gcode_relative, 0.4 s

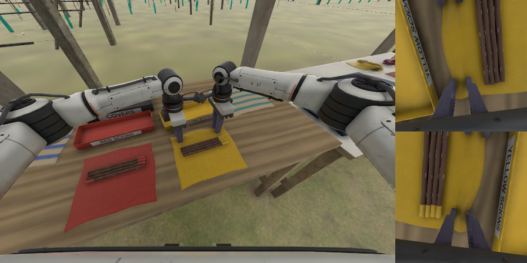R 564 -86 13, 1 0 -100, 94 33 1, 24. L 510 80 14, 1 0 -100, -94 -33 -1, 23. Base. Head 0 49. Camera 148 0 465, 66 0 -75, 0 -100 0

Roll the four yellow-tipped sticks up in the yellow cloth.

T1 G91 G1 X-3.7 Y-0.8 Z0.0 A0.2 B0.0 C0.1 S17.7
T2 G91 G1 X-4.2 Y-1.7 Z0.1 A0.1 B0.4 C0.1 S17.3
